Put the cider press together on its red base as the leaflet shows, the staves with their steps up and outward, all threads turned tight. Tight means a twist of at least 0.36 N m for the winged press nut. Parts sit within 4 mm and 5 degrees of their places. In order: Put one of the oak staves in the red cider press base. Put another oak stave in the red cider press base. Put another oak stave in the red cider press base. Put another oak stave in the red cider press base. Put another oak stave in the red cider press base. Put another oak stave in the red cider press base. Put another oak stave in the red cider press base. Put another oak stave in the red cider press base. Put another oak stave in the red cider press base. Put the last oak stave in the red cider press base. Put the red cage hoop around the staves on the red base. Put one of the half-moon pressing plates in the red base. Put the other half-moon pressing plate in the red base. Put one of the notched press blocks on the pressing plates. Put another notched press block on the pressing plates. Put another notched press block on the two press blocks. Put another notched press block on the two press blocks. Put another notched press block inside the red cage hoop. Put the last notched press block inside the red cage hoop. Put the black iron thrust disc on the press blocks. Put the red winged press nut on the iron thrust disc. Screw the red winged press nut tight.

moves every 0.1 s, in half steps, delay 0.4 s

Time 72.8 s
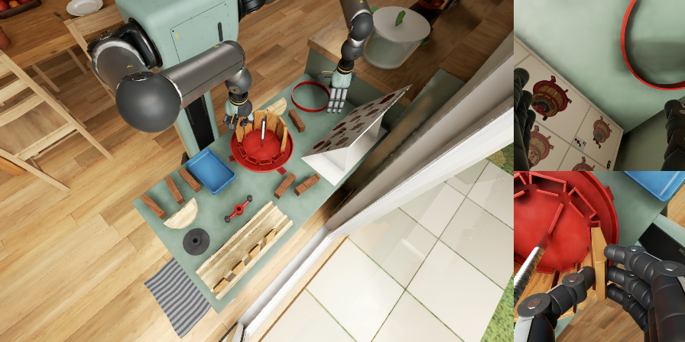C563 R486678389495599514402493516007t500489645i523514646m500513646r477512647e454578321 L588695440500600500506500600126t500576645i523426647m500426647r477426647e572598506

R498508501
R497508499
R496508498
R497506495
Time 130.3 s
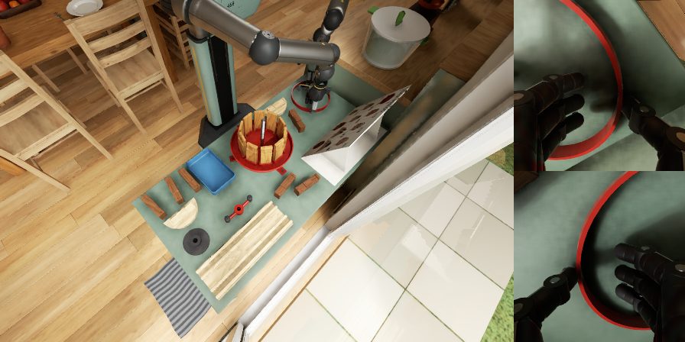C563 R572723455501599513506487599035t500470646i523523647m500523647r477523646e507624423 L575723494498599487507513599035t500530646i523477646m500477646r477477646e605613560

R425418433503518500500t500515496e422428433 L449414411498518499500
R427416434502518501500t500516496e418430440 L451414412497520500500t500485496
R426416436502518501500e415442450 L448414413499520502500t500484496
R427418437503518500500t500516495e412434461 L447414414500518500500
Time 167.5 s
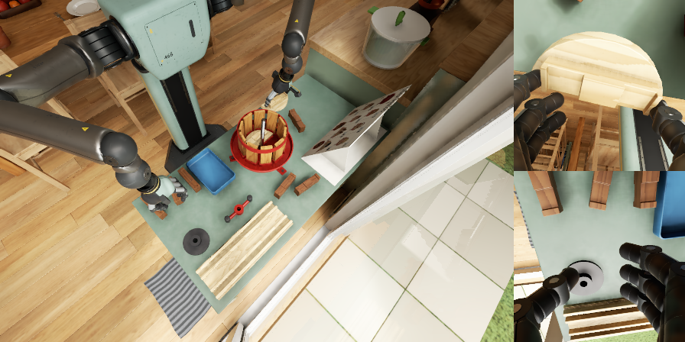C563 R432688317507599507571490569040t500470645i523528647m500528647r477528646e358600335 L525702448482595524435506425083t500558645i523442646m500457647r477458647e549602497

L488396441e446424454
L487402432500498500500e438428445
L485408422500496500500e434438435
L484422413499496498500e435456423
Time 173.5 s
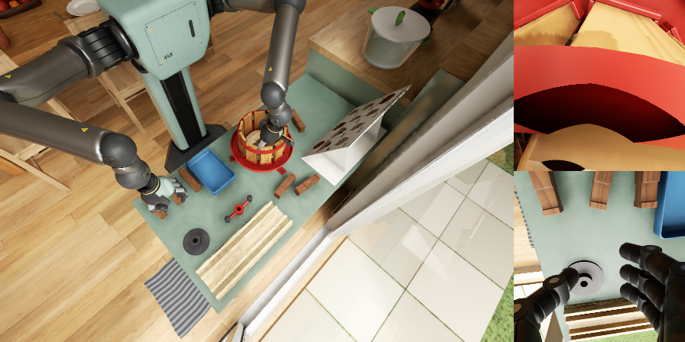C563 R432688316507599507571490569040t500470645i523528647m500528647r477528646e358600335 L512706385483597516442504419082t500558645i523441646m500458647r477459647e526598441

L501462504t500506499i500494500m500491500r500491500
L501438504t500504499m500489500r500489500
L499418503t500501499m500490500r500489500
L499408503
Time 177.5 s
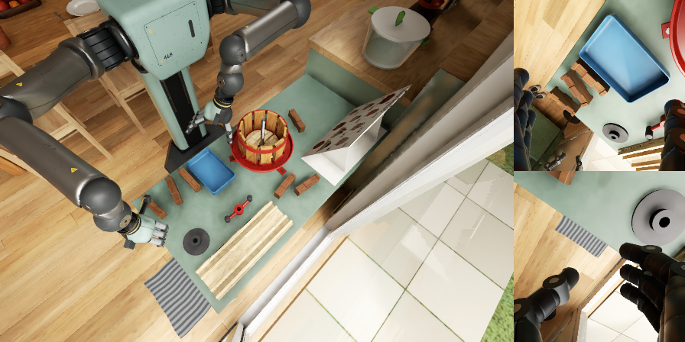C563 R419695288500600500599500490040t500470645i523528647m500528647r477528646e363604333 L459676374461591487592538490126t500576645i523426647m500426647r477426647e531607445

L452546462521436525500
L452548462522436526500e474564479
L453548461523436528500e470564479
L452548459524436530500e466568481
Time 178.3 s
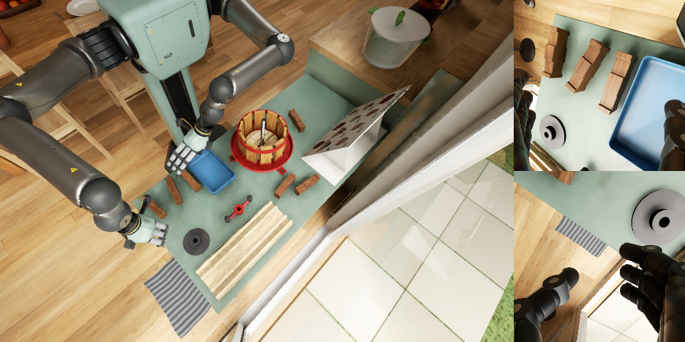C563 R419695288500600500600500490040t500470645i523528647m500528647r477528646e363604333 L437694357450582473536549579126t500576645i523426647m500426647r477426647e522633434

L456544465525446531500
L464534473522458526500
L476524482515472519500
L490510492505486508500
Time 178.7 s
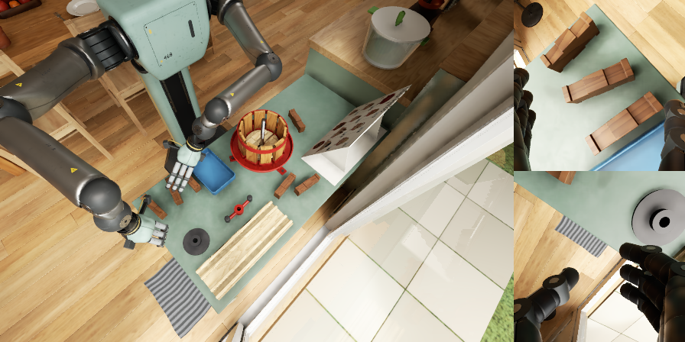C563 R419695288500600500599500490040t500470645i523528647m500528647r477528646e363604333 L427705348446577466486532594126t500576645i523426647m500426647r477426647e513649431

L497500499501496502500
hold
hold
hold
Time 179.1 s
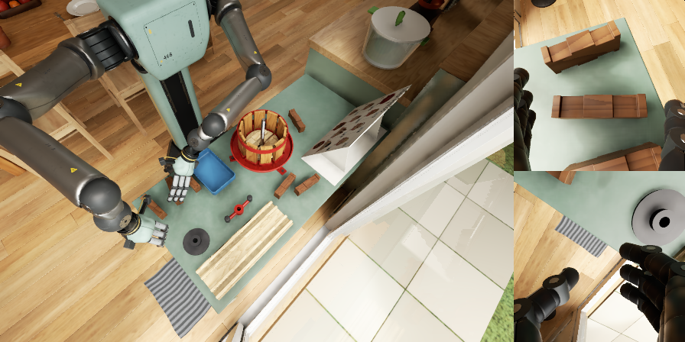C563 R419695288500600500600500490040t500470645i523528647m500528647r477528646e363604333 L420712342443573462456513589126t500576645i523426647m500426647r477426647e505660430

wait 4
L501508502500508500500t500496500i500504500m500503500r500503500
L502518499500514500500t500493500i500507500m500507500r500507500
L500524500498510501500t500490499i500509499m500509499r500509499
L499526503t500490499i500510499m500510499r500510499
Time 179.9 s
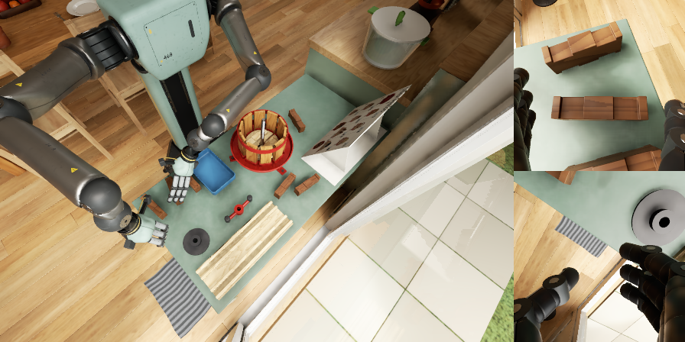C563 R419695288500600500600500490040t500470645i523528647m500528647r477528646e363604333 L420712342443572461456513589126t500576645i523426647m500426647r477426647e504660430

L499518503500502500500t500491499i500510499m500510499r500510499
Lt500494500i500510500m500510500r500499500
Lt500505500i500506500m500505500r500499501
Li500505500m500505500
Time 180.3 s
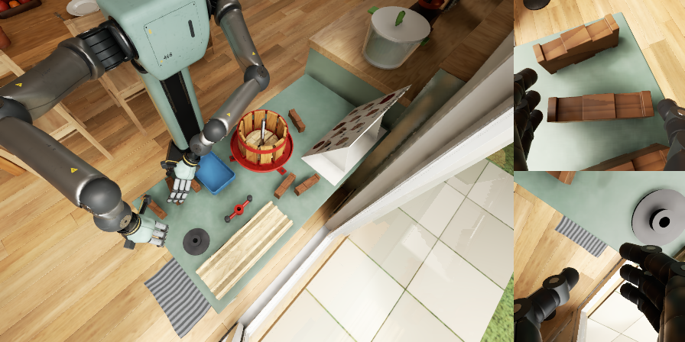C563 R419695288500600500600500490040t500470645i523528647m500528647r477528646e363604333 L420717341440572465462513592114t500567646i523435647m500435647r477435647e503660429

L501498502t500498501i500501500m500501500r500506501
Lt500491502i500503501m500503501r500509501
Lt500489502i500503501
Lt500491501i500504501m500503501r500508501
Li500503500m500503500r500509501
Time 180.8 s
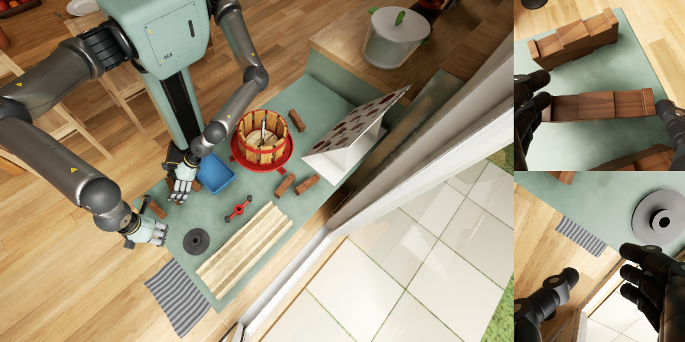C563 R419695288500600500600500490040t500470645i523528647m500528647r477528646e363604333 L420718341440572466462513592105t500568645i523446646m500446647r477435646e502661429

hold
Lr500511502
hold
Lt500493501i500501500m500501500
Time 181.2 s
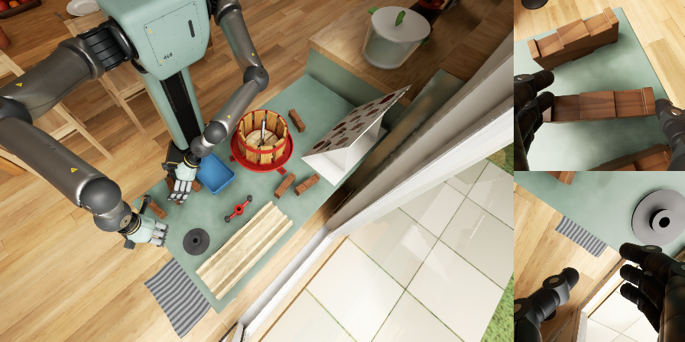C563 R419695288500600500600500490040t500470645i523528647m500528647r477528646e363604333 L420718341440572466462513592098t500564646i523449647m500448647r477436646e502661429

Lt500491501i500502500m500502500r500513502
L501494504t500490501e502490496
L503474505t500487501i500504500m500504500r500516502
L513454508t500488501
L540438524499496498500
L567426537498492501500r500515502
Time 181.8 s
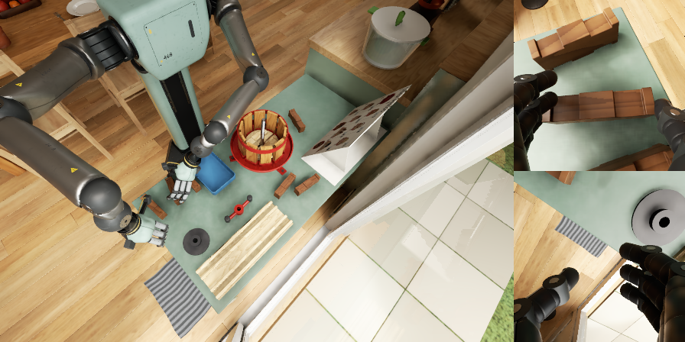C563 R419695288500600500600500490040t500470645i523528647m500528647r477528646e363604333 L420718341440572466462513592094t500563645i523452647m500451647r477436646e502661429

L583424547498492501500
L586428549500494500500e573472546
L588426548500492500500e571468551
L586428549501492502500e565468553
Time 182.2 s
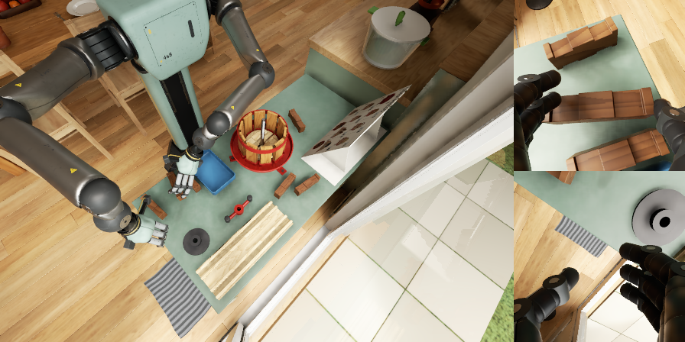C563 R419695288500600500599500490040t500470645i523528647m500528647r477528646e363604333 L426708344441572464460514591090t500562645i523455647m500454647r477436646e508658431

L588426550501494502500
L588428550498494501500
L589430549498492501500
L590432551501492502500
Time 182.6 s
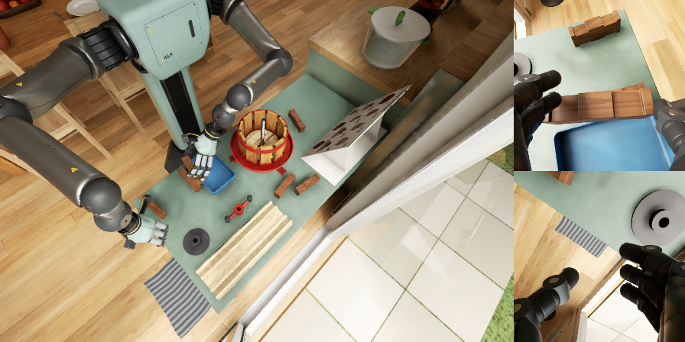C563 R419695288500600500600500490040t500470645i523528647m500528647r477528646e363604333 L445692354444572459455514588089t500562645i523455647m500455647r477435646e524653442

L590436551501492502500
L596442552499492503500
L600452554499492503500e543458592
L604462557498492501500e538456595
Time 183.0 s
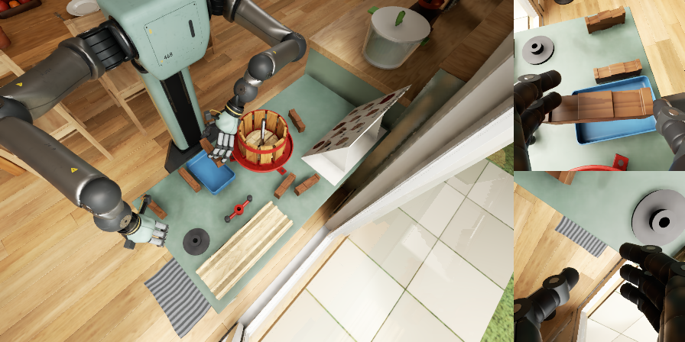C563 R419695289500600500600500490040t500470645i523528647m500528647r477528646e363604333 L464677365446571456449514585089t500562645i523455647m500455647r477435646e537647456

L605478558498492501500e527474592
L594496553499492503500e516492583
L563518535499494503500
L530532516
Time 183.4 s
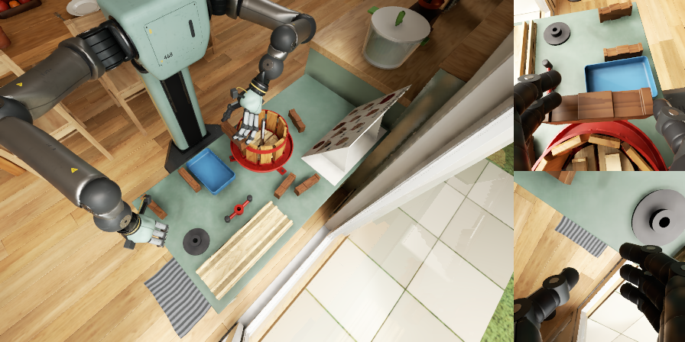C563 R419695288500600500600500490040t500470645i523528647m500528647r477528646e363604333 L486666376448570452444514581089t500562645i523455647m500455647r477435646e547639473

L509524506
hold
hold
hold
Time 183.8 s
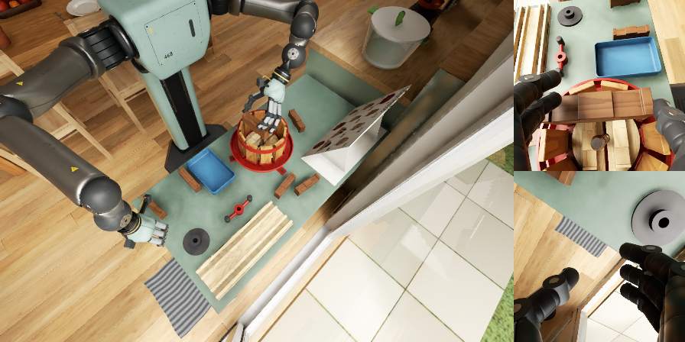C563 R419695289500600500600500490040t500470645i523528647m500528647r477528646e363604333 L503667385449569448439514578089t500562645i523455647m500455647r477435646e550637491

L501518502500498500500
L504538502502496499500t500490501r500517502
L504544502
L501538502
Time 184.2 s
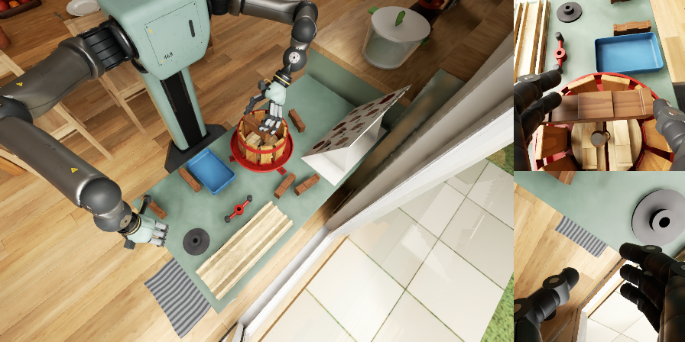C563 R419695289500600500600500490040t500470645i523528647m500528647r477528646e363604333 L503669385449569449440514578089t500562645i523455647m500455647r477435646e550638493

L501530502
L501522502
L499526503
L501532504
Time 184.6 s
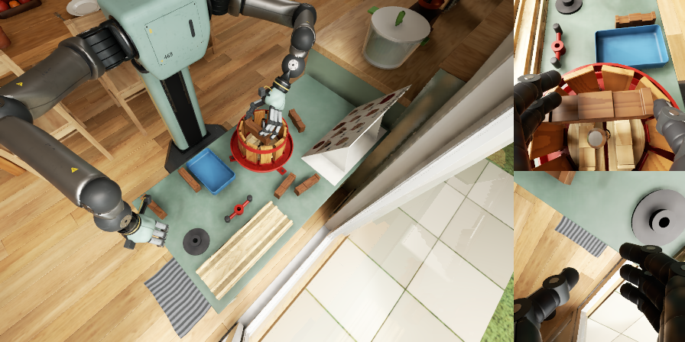C563 R419695289500600500600500490040t500470645i523528647m500528647r477528646e363604333 L504677385450570448438514578090t500562645i523455647m500455647r477436646e550641494

L501538504
L499540503
L497536502
L494532502
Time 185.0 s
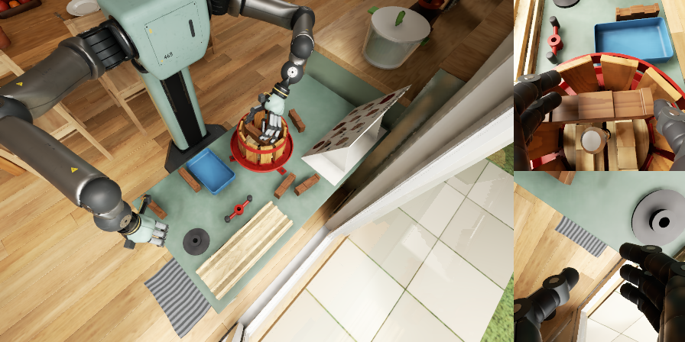C563 R419695289500600500600500490040t500470645i523528647m500528647r477528646e363604333 L504683385450570448438513578090t500562645i523455647m500455647r477436646e549644494

L497518502
L498504504
hold
hold
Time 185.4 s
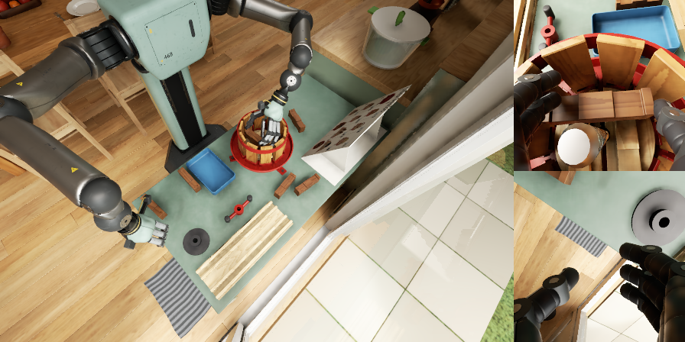C563 R419695289500600500600500490040t500470645i523528647m500528647r477528646e363604333 L503692385450570448438513577090t500562645i523455647m500455647r477436646e548648495

hold
L501502502498500501500
L501506502497500502500
L499506503
L499506503
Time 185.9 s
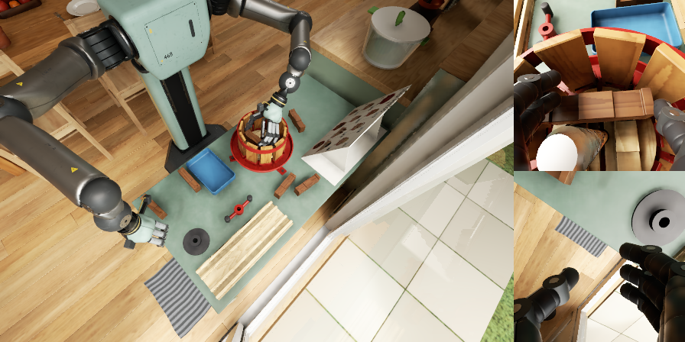C563 R419695289500600500600500490040t500470645i523528647m500528647r477528646e363604333 L503693385450570448438514577090t500562645i523455647m500455647r477436646e548650496

L498506501
L498508501
L499508503
L499508503
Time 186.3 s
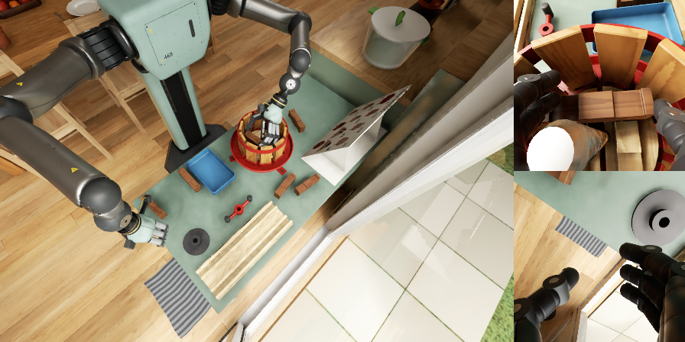C563 R419695289500600500600500490040t500470645i523528647m500528647r477528646e363604333 L503695385450569447438514577090t500562645i523455647m500455647r477436646e547651497

hold
hold
L498502501r500518502
hold
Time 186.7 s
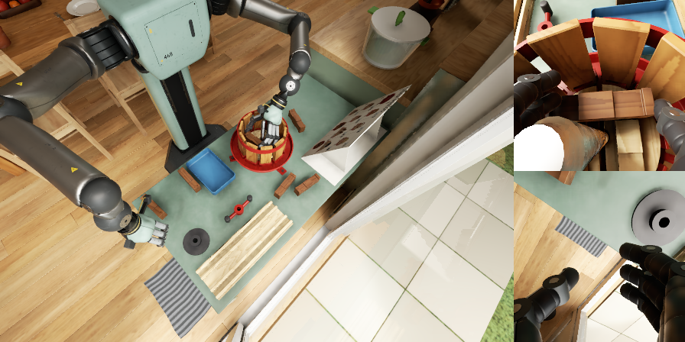C563 R419695289500600500600500490040t500470645i523528647m500528647r477528646e363604333 L503697385450568447438514577090t500562645i523455647m500455647r477436645e547651497

Lt500492501r500513502
Lt500497501r500504501
L499500503t500500501r500499500
Lt500501500i500499500m500499500
Li500498500m500498500r500499500
Lt500501500
L499496503t500503500i500496500m500496500r500497500
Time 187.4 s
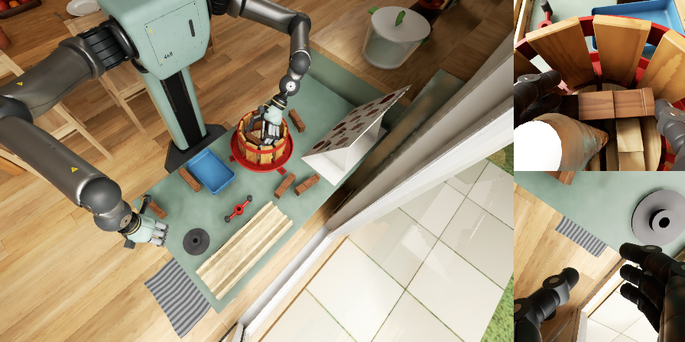C563 R419695289500600500600500490040t500470645i523528647m500528647r477528646e363604333 L503697385450568447438514577091t500563644i523455647m500455647r477435645e547652497

L504490509t500505500i500491500m500491500r500495501
L510480515t500502500i500487500m500487500
L510460512t500499500i500487499m500488499r500500501e508476509
L505440508t500496500r500503501
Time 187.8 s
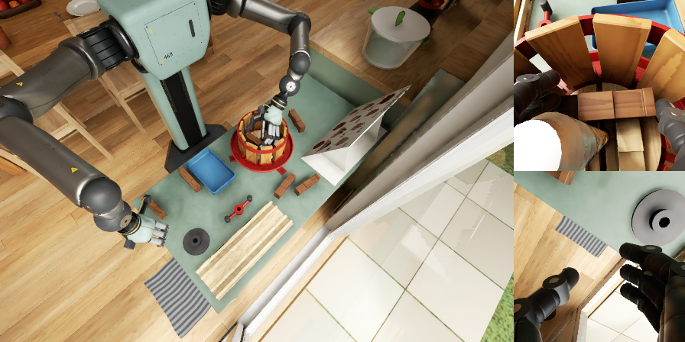C563 R419695289500600500600500490040t500470645i523528647m500528647r477528646e363604333 L503697385450569447438514577093t500564644i523454647m500453647r477433645e547652497

L503426505i500496500r500504501
L501424504r500504500
L501420504r500503500
L501426504r500503500
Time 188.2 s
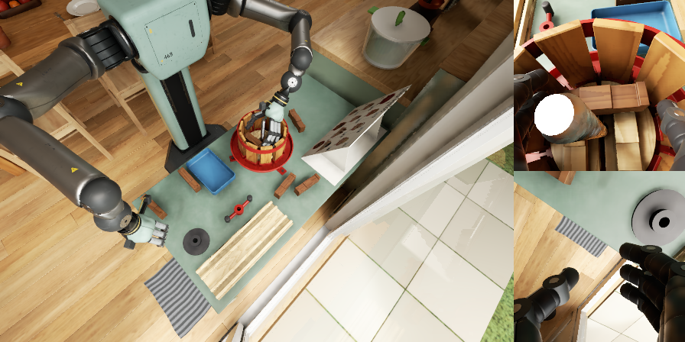C563 R419695289500600500600500490040t500470645i523528647m500528647r477528646e363604333 L505693386450568447438514577108t500567644i523442647m500441647r477429646e548649499

L499438503t500500501r500502500
L499454503r500503500
L499474503r500503500
hold
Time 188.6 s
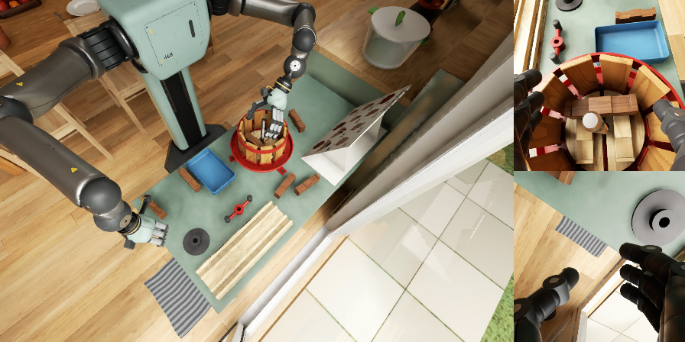C563 R419695289500600500599500490040t500470645i523528647m500528647r477528646e363604333 L506676387450569447438514577108t500564644i523438647m500438646r477434646e550642498

L501498502
hold
R501500504t500498500i500502500m500502500r500502500 L501500504
R504504524506506494500t500495500i500505500m500505500r500505500 L511506517502500499500
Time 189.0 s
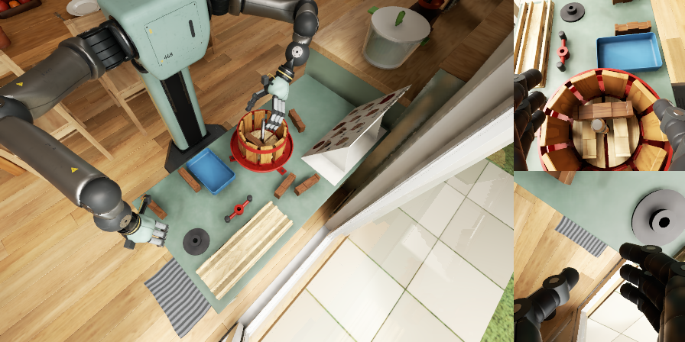C563 R419695289500600500600500490040t500470645i523528647m500528647r477528646e363604333 L506666387450569447438514577108t500564645i523438647m500438646r477437646e551638496

R509510551511512488500t500491500i500508500m500508500r500508500 L529512534507500496500
R515520581521520481500t500489500i500510500m500510500r500510500 L548520555512500492500e502478537
R520526604527524475500t500488500i500512500m500512500r500511500 L560528571514502489500e504458547
R520530616531528475500t500488500i500512500m500512500r500512500 L567532578516502487500e502450554
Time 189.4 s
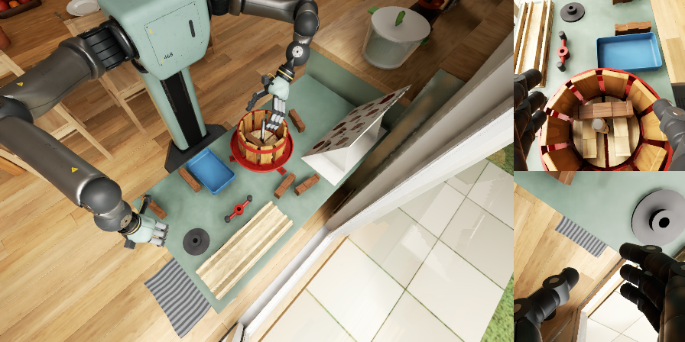C563 R419695289500600500600500490040t500470645i523528647m500528647r477528646e363604333 L506666387450569447438514577108t500564645i523438647m500438646r477438646e551638496

R521532617534528475500t500488500i500512500m500512500r500512500 L571532580517502489500e500452548
R522532619536528474500t500487500i500512500m500512500r500512500 L574534581518502488500e497446543
R523532616537526476500t500487500i500512500m500511500r500512500 L571534580518502488500e494452535
R523532616540524477500t500487500i500511500m500511500r500512500 L570534579518502488500e494456528
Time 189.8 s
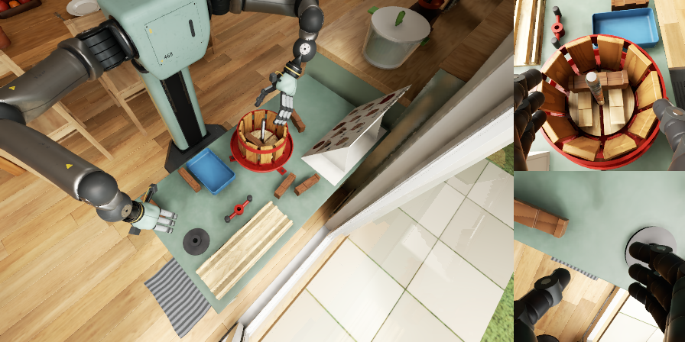C563 R422700305514598513596489476061t500460645i523539647m500539647r477539646e352610335 L516671398454575453439512579108t500564645i523438647m500438646r477438646e551632505

R522532612539522479500t500487500i500511500m500511500r500511500 L571538580518502488500e491456520
R517524589531518485500t500488500i500511500m500511500r500511500 L571540580518504488500e493458514
R511516562522512490500t500490500i500510500m500511500r500511500 L570540579518502488500e494464513
R505508533513506494500t500490500i500510500m500510500r500510500 L568542575518502488500e495468508
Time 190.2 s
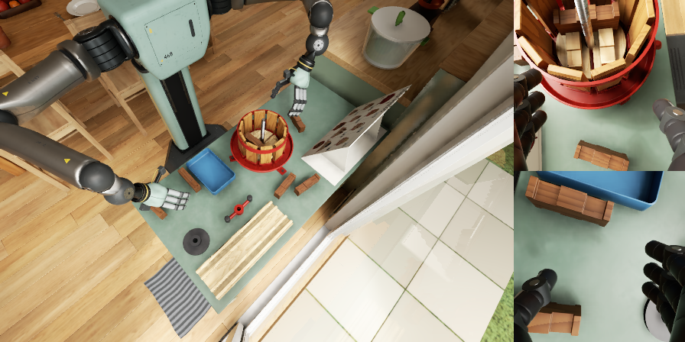C563 R428707331535588532586483453090t500446645i523554647m500553647r477553647e338619340 L532679416460584464441506581108t500564645i523438647m500438646r477438646e550622515

L563542571517502489500e497480499
Rm500502500r500502500 L548532555512502490500
L531522537509502492500
Ri500499500 L513512520
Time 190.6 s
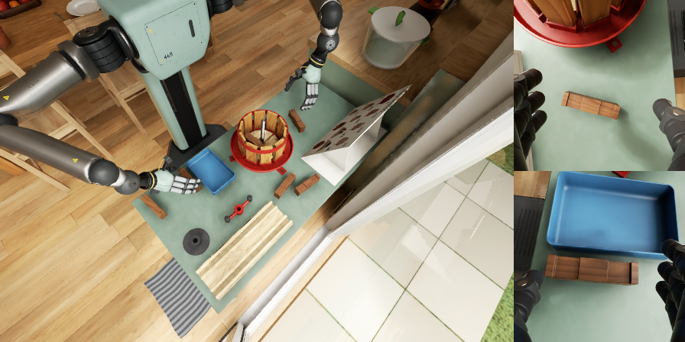C563 R432712350549574546578487438119t500432645i523568647m500568647r477568647e332624343 L547688433467591476443501582108t500564645i523438647m500438646r477438646e548613520

hold
L498498501
hold
hold
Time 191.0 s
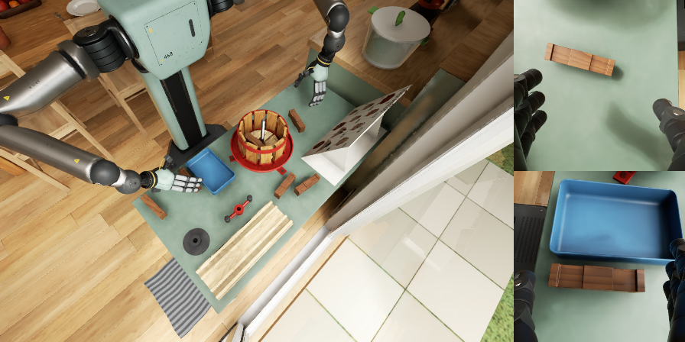C563 R432712352550573547577488437126t500425645i523575647m500574647r477574647e332624344 L559695445472595485444497583108t500564645i523438647m500438646r477438646e548611522

hold
R498500501
R500502500 L497500499
hold
R498500501
hold
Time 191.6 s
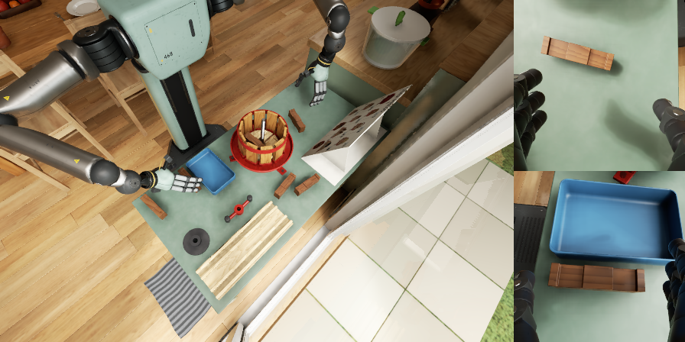C563 R432712352550573547577487437126t500425645i523573647m500574647r477574647e332624344 L559696446473595486444496583108t500564645i523438647m500438646r477438646e548611522

hold
R499510503t500503500i500497500m500497500r500497500
R499522506t500507500i500494500m500493500r500493500
R499526506t500509499i500491499m500491499r500491499
R499524503t500510499i500490499m500490499r500490499
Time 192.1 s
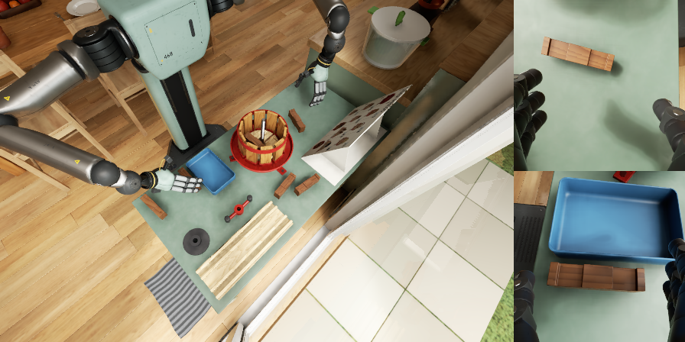C563 R432713352550573547577488437126t500425645i523573647m500574647r477574647e332624344 L559696446473595486444496583108t500564645i523438647m500438646r477438646e548611521

R498514501t500509499i500490499m500490499r500490499
Rt500504500i500490500m500490500r500501500
Rt500497501i500501500m500501500r500497501
Rt500500502i500501501m500502501r500495502
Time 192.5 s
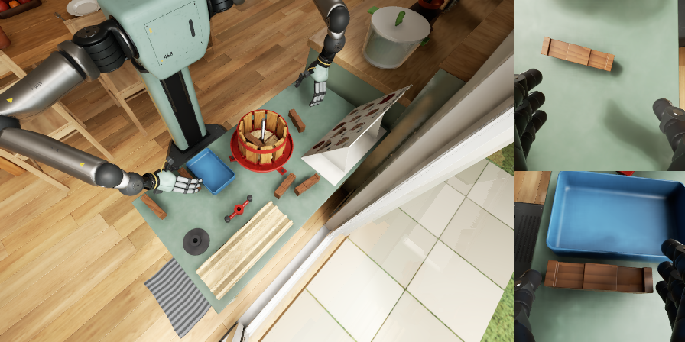C563 R432717352550573547577488437114t500433646i523565647m500564647r477565647e333625343 L559696446473595486444496583108t500564645i523438647m500438646r477438646e548611521

Rt500504502i500501501m500501501r500493502
R499498503500498500500
Rt500507501i500496500m500496500r500493501
hold
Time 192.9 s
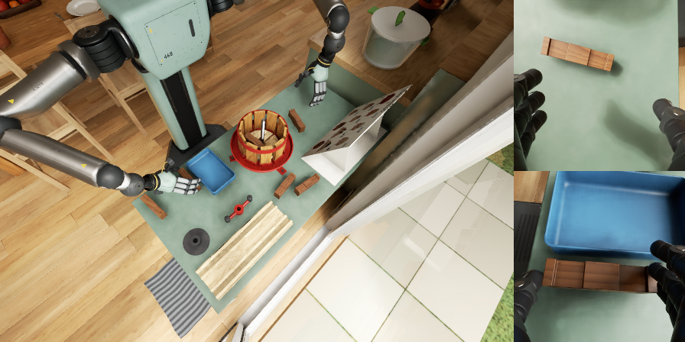C563 R432719352550573547577487437108t500433645i523559647m500558647r477563646e334625342 L559696446473595486444496583108t500564645i523438647m500438646r477438646e548611521

Rr500492501
Rt500506501i500498500m500498500r500491501
Rr500490501
hold
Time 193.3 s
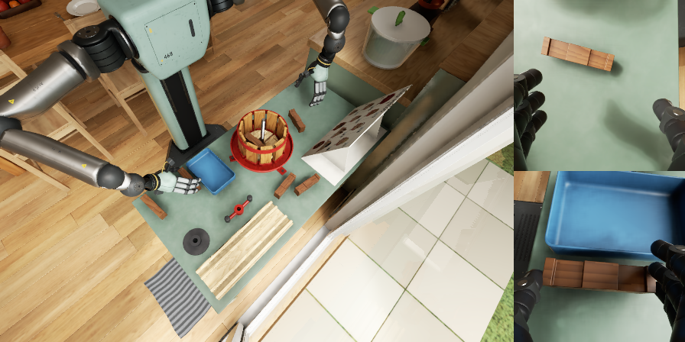C563 R432719352550573547577488438103t500435646i523556647m500556647r477563647e334625342 L559696446473595486444496583108t500564645i523438647m500438646r477438646e548611521

Rt500508501i500498500m500498500r500490501
Rt500510501m500498500r500489501
R500494500i500498500m500498500
R504474502t500511501i500496500m500496500r500486502
R512448507i500497500r500485502
R537426521
R563414535501500497500
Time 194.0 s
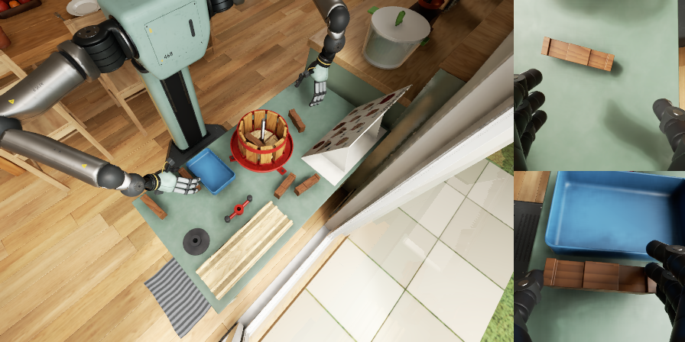C563 R432718352550573547577488438098t500437646i523552647m500553647r477564646e334625342 L559696446473595486444496583108t500564645i523438647m500438646r477438646e548611521

R578408543
R580410543502500499500
R583408544
R582408545502500499500
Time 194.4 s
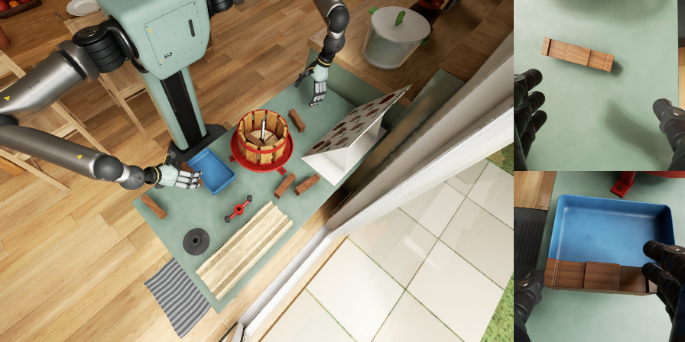C563 R438706355550573547577487438095t500437645i523550647m500550647r477564646e334624343 L559696446473595486444496583108t500564645i523438647m500438646r477438646e548611521

R582408545
R580410543502500496500
R583408544e576456482
R583410544e584452486
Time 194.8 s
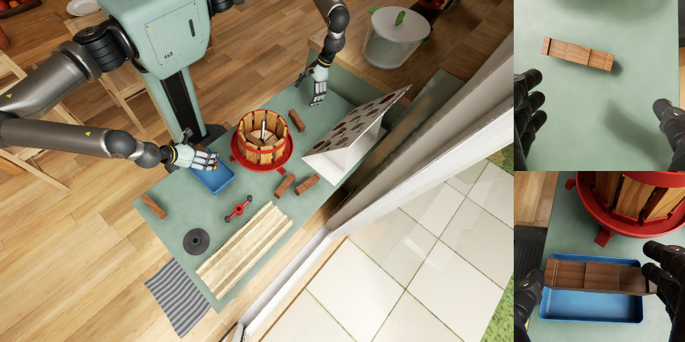C563 R456687364550572548577487438095t500437645i523550647m500550647r477564646e343619338 L559696446473595486444496583108t500564645i523438647m500438646r477438646e548611521

R584414545501500497500e587454491
R588420548e593456497
R592430550e599458502
R599442553502500496500e606464510
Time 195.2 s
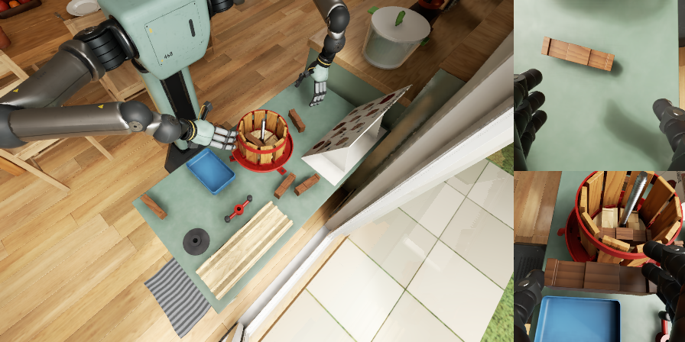C563 R474667374551571548577487438095t500437645i523550647m500550647r477564646e358611333 L559696446473595486444496583108t500564645i523438647m500438646r477438646e548611521

R603468555
R596500552
R566554536502502499500
R531594515e544546498
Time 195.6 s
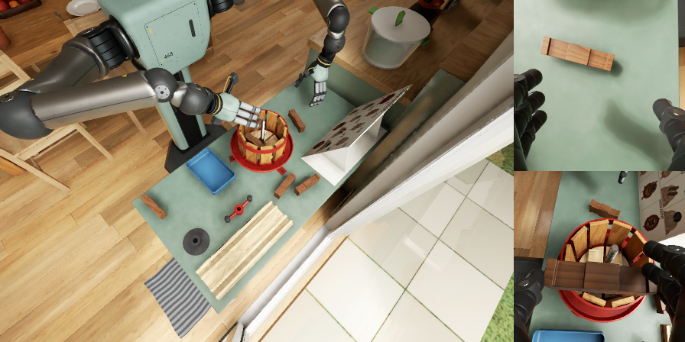C563 R495651384551571549577487438095t500437645i523550647m500550647r477564646e379601332 L559696446473595486444496583108t500564645i523438647m500438646r477438646e548611522

R506590501e517542494
R494564499
R493534500
R496512501
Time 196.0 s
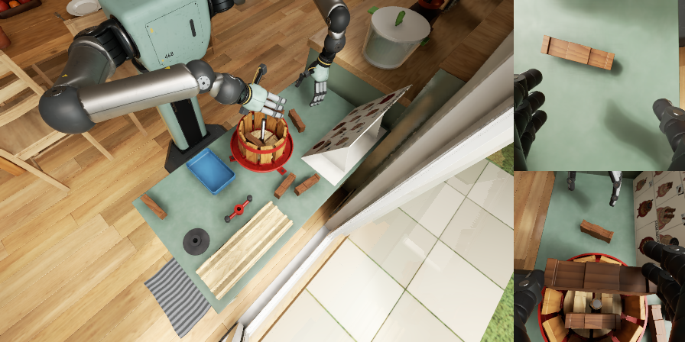C563 R513657394551570549577488437095t500437645i523550647m500550647r477564646e401600335 L559696446473595486444496583108t500564645i523438647m500438646r477438646e548611522

R497500499
hold
hold
hold
